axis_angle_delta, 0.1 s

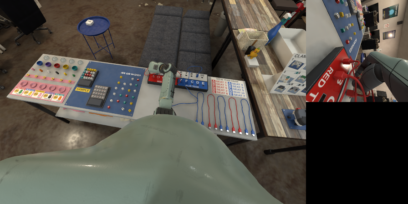R 796 157 61, 65 2 -76, 5 100 7, 0, tips 18 43 148, 21 70 151, 8 53 76, -13 52 68. Base. Camera 92 15 846, 45 10 -88, 23 -97 0

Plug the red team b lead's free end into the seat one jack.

position: 0.1 -0.1 -0.2; rotation: -0.48 0.49 0.73 2.0; thumb: 0.4 3.1 -1.2; index: 0.6 -3.2 -1.4; middle: 0.0 0.0 0.1; ring: -0.1 0.0 0.0
base: 0.0 0.0 0.0
